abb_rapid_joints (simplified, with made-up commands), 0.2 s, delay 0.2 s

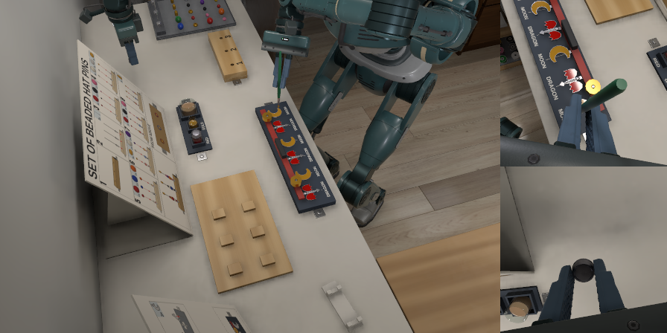R joints 109 46 -104 60 -79 95 -143, 565 -391 118, 1 0 -100, -41 -91 0, 24. L joints 120 -2 -100 110 -91 96 -45, 376 -25 116, 53 27 -80, 46 -89 0, 7. Torso joints 248. Base. Camera 1025 535 843, -43 -45 -78, -70 72 -3
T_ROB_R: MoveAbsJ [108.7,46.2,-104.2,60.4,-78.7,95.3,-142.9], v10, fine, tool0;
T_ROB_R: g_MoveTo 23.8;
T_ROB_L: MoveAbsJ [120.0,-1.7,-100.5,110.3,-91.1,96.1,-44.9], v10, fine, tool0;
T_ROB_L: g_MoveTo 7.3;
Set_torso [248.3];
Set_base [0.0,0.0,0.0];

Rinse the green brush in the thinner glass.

T_ROB_R: MoveAbsJ [108.6,46.2,-104.2,60.3,-78.7,95.3,-143.0], v10, fine, tool0;
T_ROB_R: g_MoveTo 17.7;
T_ROB_L: MoveAbsJ [121.5,-1.0,-98.2,108.0,-90.7,96.3,-50.6], v150, fine, tool0;
T_ROB_L: g_MoveTo 0.5;
Set_base [0.0,0.2,0.0];
